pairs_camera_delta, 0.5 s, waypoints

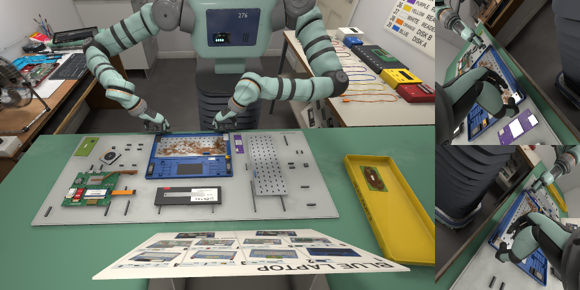R -229 -49 787, -13 67 73, 99 11 8, 13, tips 15 21 90, 14 58 92, 5 36 62. L 32 -57 789, 16 66 73, 98 -16 -6, 13, tips 14 -22 90, 14 -58 92, 5 -37 63. Base. Camera 581, -1 -68 -73

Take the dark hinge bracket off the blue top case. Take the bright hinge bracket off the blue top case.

R: position x=+0 y=+14 z=+25 rotation rx=+0.1 ry=-0.2 rz=-0.4 grip=-1 thumb thumb_x=+0 thumb_y=+0 thumb_z=+0 index index_x=+0 index_y=+0 index_z=+0 middle middle_x=+0 middle_y=+0 middle_z=+0 | L: position x=+1 y=+12 z=+25 rotation rx=+0.1 ry=-0.2 rz=+0.0 grip=+1 thumb thumb_x=+0 thumb_y=+0 thumb_z=+0 index index_x=+0 index_y=+0 index_z=-1 middle middle_x=+0 middle_y=+0 middle_z=+0
